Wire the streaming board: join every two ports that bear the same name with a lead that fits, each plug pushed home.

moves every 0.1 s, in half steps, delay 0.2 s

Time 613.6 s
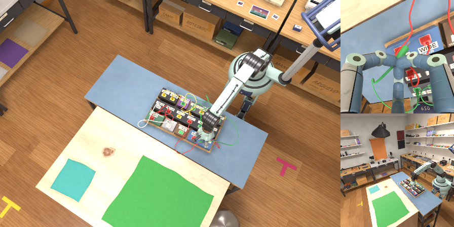C567 R555864359498599484491516598001t500492633i504503630m492507634e607780434

R450504534490524475500
R452508533489524473500
R455510533489524473500
R453510534488522471500
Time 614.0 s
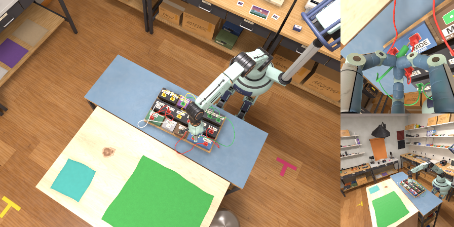C567 R543864367515596476516522596001t500492633i504503630m492507634e597785437

R453514534486520473500
R455520533486518473500t500518484i481488481m523484476
R456526532485518471500t500517486i482489483m521485478
R458534530484518470500
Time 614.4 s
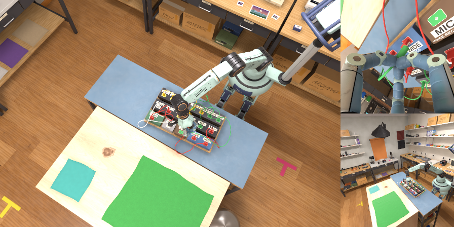C567 R534866374529589464536525590001t500492633i504503630m492507634e587792441

R463542527483516472500t500520483i480488479m524483474
R476546518488510479500t500519484i481488480m523484475
R489540509495504487500t500518485i482488481m522484476
R495524504498502494500i482489482m522484477
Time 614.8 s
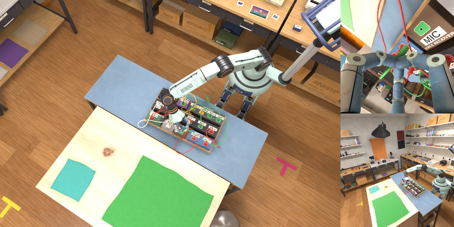C567 R526871379540578452551525582000t500492633i504503631m492507634e575804446

hold
hold
hold
R502502499501500502500
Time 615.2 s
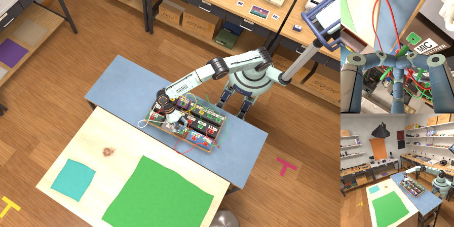C567 R523878381545572447556524580000t500492633i504503631m492507634e571810447

R501504502504500505500
R500506503507500509500
R501508502506500508500
R504510499
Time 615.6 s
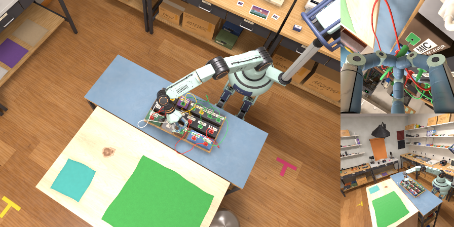C567 R523879381544573448555524580000t500492633i504503631m492507634e572809447

R506508498
R504506499
R503506500
R500510500
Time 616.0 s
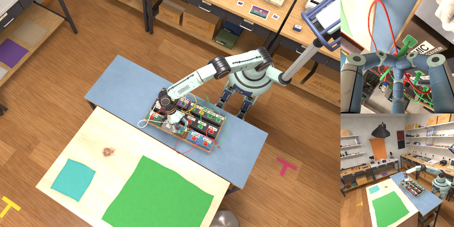C567 R524880381541576450555523580000t500492633i504503631m492507634e573807446

R500514500t500520483i480487479m524483473
R498520501t500522481i478486476m526482470
R498524501t500523478i476485472m528481465
R498528501
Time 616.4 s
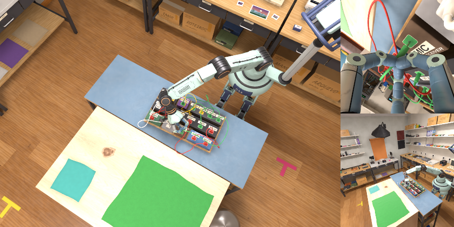C567 R524881381541576449555524580000t500492633i504503631m492507634e573807446

R498532501t500523479
R498536501503500500500
R498540501
R497502500502500499500
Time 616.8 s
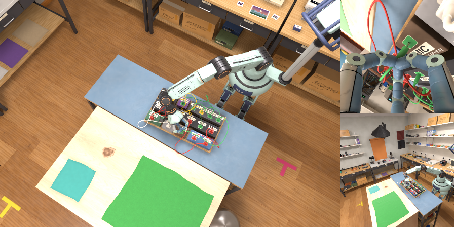C567 R524881381541576449554525580000t500491632i503503630m491507634e573807446

Rt500524481i479486474
hold
hold
hold
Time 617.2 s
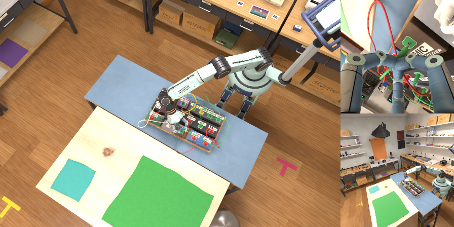C567 R524881381541576449554524580000t500492632i501503630m491508635e573807446

hold
R498492501t500521482i481486476m528481467
R498484501t500522480i479485472m529480463
R500478500t500521482i480485475m528480466
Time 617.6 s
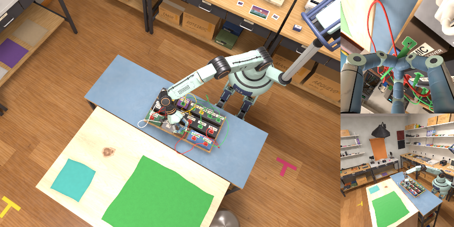C567 R524881381541576449554524580000t500493632i501504630m491509635e573807446

R500480500t500517487i484487481m524481472
Rt500515489i485488483m522481475
R500498500
Rt500514490i487489485m520483478
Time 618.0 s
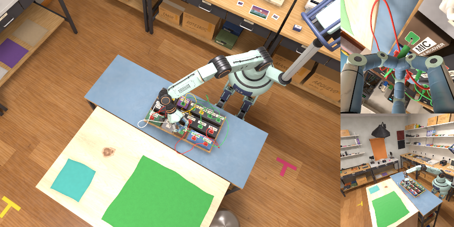C567 R524878381541576449554524580000t500494631i501504630m493510635e574805447

R500500500i486489485
Rt500516488i484488481m523481474
Rt500518486i482487478m525480470
Rt500519485i481486476m526480468
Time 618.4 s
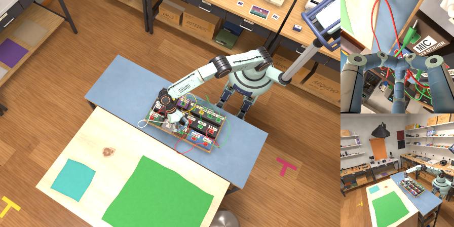C567 R524877381541576449554524580000t500494631i501504630m493510635e574805447

Rt500521482i479485472m527479464
Rt500520483i480486473m527479465
Rt500516487i483488479m523481472
Rt500512490i487491484m520484478
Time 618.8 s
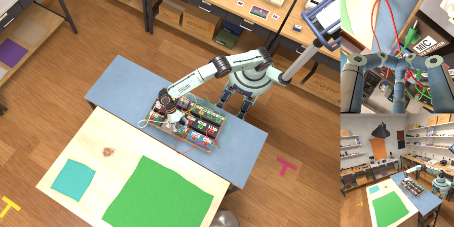C567 R524877381541576449554524580000t500494631i501504630m493510635e574805447

R498482501504500505500t500509492i490493487m517486481
R498456504508498514500t500498497i501500495m505493490
R500444503513494523500t500486502i513508502m492500497
R503448500519492528500t500483503i517511503m488503499
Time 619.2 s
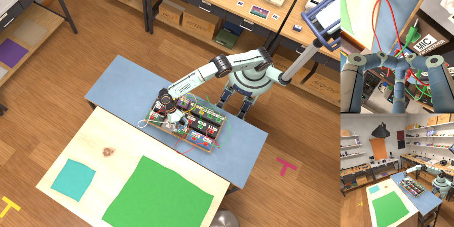C567 R524876381540577450554524581000t500494630i501503630m493510635e574804447

R503458498523492530500t500488503i514510505m489503502
R503464498523490530500i507504502m493501502
R505472496522488531500t500500501
R506478495522488531500t500501500i500499500m499499500
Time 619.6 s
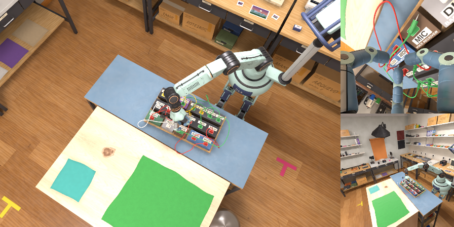C567 R524865382524590464544523587027t500478632i517513632m483511632e582794445

R508480497523488530500
R508484497522488528500t500501500i500498500m501500500
R506488495521488530500t500501500
R506490495521486530500t500501500
